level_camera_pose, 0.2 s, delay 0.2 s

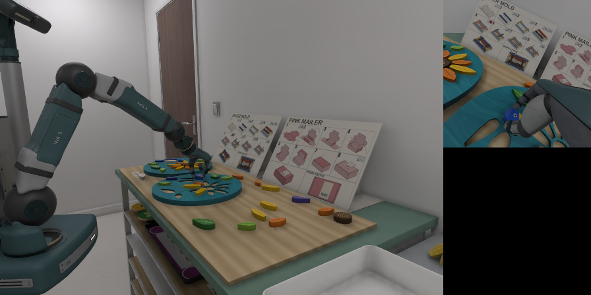R -98 310 1141, -12 95 28, 92 0 40, 16, tips 15 24 125, 15 66 126, 7 44 67. Base. Camera 362, 0 17 98, 100 3 0
R475578535488595528592500540016t500500500i500500500m500500500 B500500500

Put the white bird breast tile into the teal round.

R466575537482597516585507552030t500492500i500512499m500500506
